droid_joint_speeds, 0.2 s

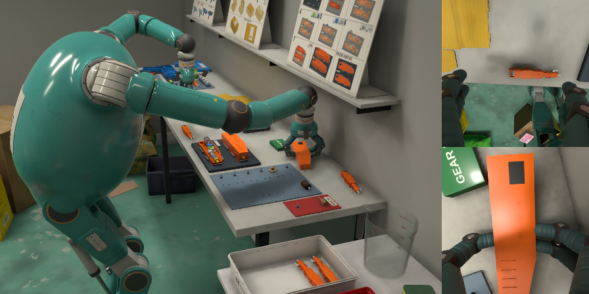R joints 83 27 -39 46 62 -81 43, 672 -114 3, 12 21 -97, 96 -29 5, 42, tips 0 -30 131, 12 28 130, -12 28 130. L joints 87 90 -70 132 -88 80 -26, 368 273 106, -1 0 -100, 0 -100 0, 126, tips 0 75 145, 12 -74 147, -12 -74 147. Torso joints 431. Base. Camera -22 -1415 661, 27 88 -39, 95 -30 -2

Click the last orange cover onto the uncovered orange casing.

[-0.05, 0.05, 0.00, 0.16, -0.03, 0.02, 0.07, 0.79, 0.000, 0.003, -0.010, 0.000, 0.000, 0.000, 0.000, 0.000, 0.000, 0.00, 0.00, 0.00, 0.00, 0.00, 0.00, 0.00, 0.00, 0.000, 0.000, 0.000, 0.000, 0.000, 0.000, 0.000, 0.000, 0.000, 0.000, 0.000, 0.000, 0.00]
